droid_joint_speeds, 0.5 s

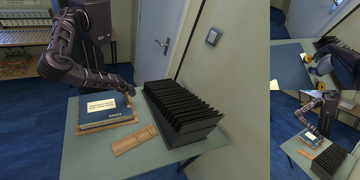R joints 81 49 -123 113 80 -21 -21, 373 -85 82, -1 0 -100, 13 99 0, 23, tips 13 22 104, 18 58 106, 4 57 105, -10 56 102, -23 58 92. Torso joints 737. Base. Camera 703 -518 660, -39 61 -70, 81 59 6

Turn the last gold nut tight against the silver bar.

[-0.03, -0.03, 0.03, 0.02, -0.12, -0.02, 0.14, 0.73, 0.000, 0.000, 0.000, 0.000, 0.000, 0.000, 0.000, 0.000, 0.000, 0.000, 0.000, 0.000, 0.000, 0.000, 0.000, 0.000, 0.000, 0.000, -0.002]
